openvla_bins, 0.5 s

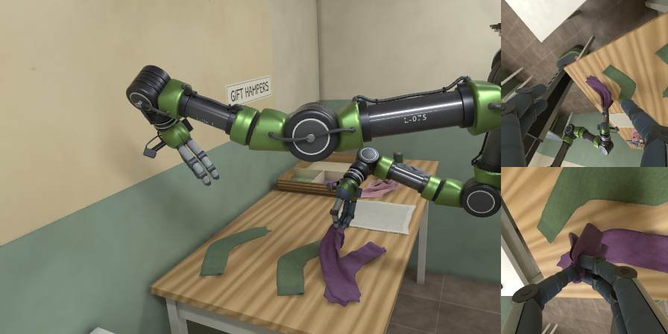R 283 187 1263, -23 97 1, 70 16 70, 0, tips 0 -14 142, 12 0 144, -12 -1 146. L -111 18 936, 54 81 23, -34 -4 94, 100, tips 0 59 145, 12 -58 147, -12 -58 147. Base. Camera 1500, -8 -95 -29

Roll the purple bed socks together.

136 134 131 141 137 114 0 128 128 128 128 128 128 128 128 128 128 128 128 128 128 128 203 128 128 128 128 128 128 128 128 128 128 128 128
